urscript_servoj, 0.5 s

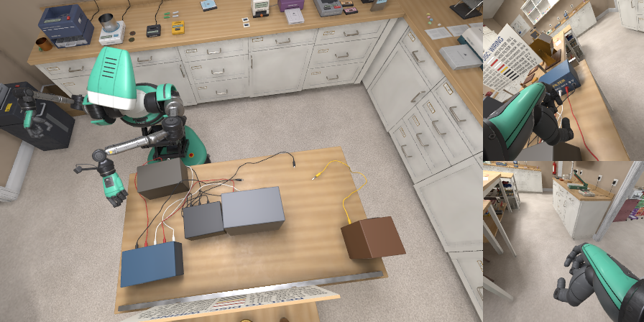R joints 145 137 -61 129 108 -101 40, 251 -462 154, 28 39 -88, 82 -57 1, 14, tips 17 26 107, 17 68 107, 6 43 74, -10 40 66, -21 39 60. L joints 129 15 -83 75 60 -91 71, 680 16 172, 19 1 -98, -95 -24 -19, 17, tips 17 -25 106, 17 -69 107, 6 -44 74, -10 -40 66, -22 -39 60. Torso joints 103. Base. Camera 1002 589 1110, -43 0 -90, 10 99 -5
servoj([2.5290, 2.3858, -1.0712, 2.2504, 1.8833, -1.7696, 0.6919]) # right
rq_move(218) # right
set_thumb([0.017, 0.026, 0.107]) # right
set_index([0.017, 0.068, 0.107]) # right
set_middle([0.006, 0.043, 0.074]) # right
set_ring([-0.010, 0.040, 0.066]) # right
set_little([-0.021, 0.039, 0.060]) # right
servoj([2.2544, 0.2656, -1.4414, 1.3081, 1.0494, -1.5801, 1.2366]) # left
rq_move(210) # left
set_thumb([0.017, -0.025, 0.106]) # left
set_index([0.017, -0.069, 0.107]) # left
set_middle([0.006, -0.044, 0.074]) # left
set_ring([-0.010, -0.040, 0.066]) # left
set_little([-0.022, -0.039, 0.060]) # left
set_torso([0.103])
set_base([0.000, 0.000, 0.0000])

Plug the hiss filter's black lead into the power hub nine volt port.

servoj([2.5289, 2.3850, -1.0697, 2.2497, 1.8834, -1.7702, 0.6921]) # right
set_middle([0.006, 0.043, 0.073]) # right
servoj([2.2756, 0.4650, -1.4715, 1.4770, 1.0613, -1.7647, 1.5023]) # left
rq_move(211) # left
set_middle([0.007, -0.044, 0.074]) # left
set_little([-0.021, -0.039, 0.060]) # left
set_base([0.000, 0.000, 0.0001])
